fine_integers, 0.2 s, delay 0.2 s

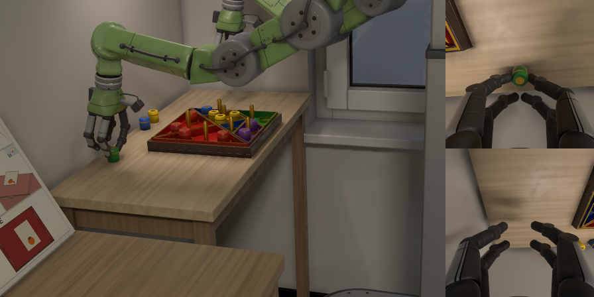R 524 -334 854, 18 0 -98, 0 100 0, 38, tips 18 -27 147, 18 27 147, -18 26 146, -18 -27 146. L 643 165 772, 18 -2 -98, 12 99 0, 22, tips 18 19 146, 18 -19 146, -18 -8 142, -18 10 142. Base. Camera -202 1566 1340, 35 -87 -34, -94 -35 -6
52356,-33399,85390,1,29646,31,3822,1844,-2733,14677,1842,2690,14682,-1842,2617,14614,-1842,-2653,14626,64274,16455,77194,1791,29593,-126,2217,1835,1894,14617,1842,-1922,14603,-1842,-825,14236,-1842,1008,14246,0,0,0

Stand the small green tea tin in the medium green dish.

52340,-33400,85401,2,29645,36,3813,1838,-2766,14677,1842,2716,14675,-1842,2602,14611,-1842,-2683,14633,64252,16420,78485,1855,29593,-134,748,1835,912,14279,1842,-533,14092,-1842,-577,14132,-1842,769,14145,-1,7,-1
